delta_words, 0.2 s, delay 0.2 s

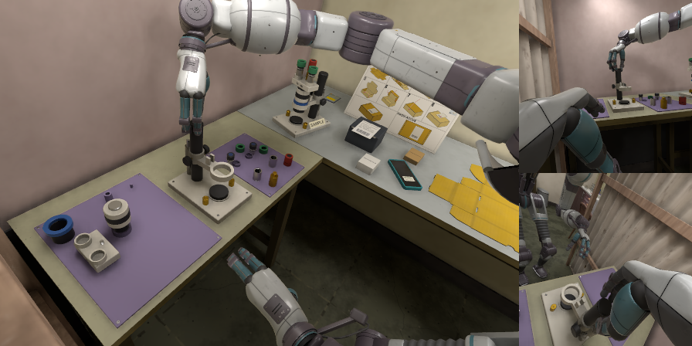R -114 422 666, 0 100 -1, -6 -1 -100, 41, tips 21 27 153, 34 89 155, 9 89 154. L 86 606 341, -5 74 68, 78 46 -43, 119, tips 21 14 152, 30 -130 154, 6 -130 154. Base. Camera 636, 8 65 75, 99 -13 0

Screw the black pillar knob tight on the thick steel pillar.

R right 1 tipaway 0 close 5t500504500i500494500m500496500 L right 1 tipaway 0t500500500i500500500m500500500 B500500500
